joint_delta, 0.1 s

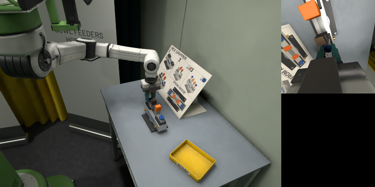R joints -77 72 96 86 -73 -83 71, 760 245 110, 0 0 -100, -99 -14 0, 24. Torso joints 558. Base. Camera 613 -541 760, 9 79 -61, 99 -11 1

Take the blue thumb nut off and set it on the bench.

R496477475501524478203494 B500500500
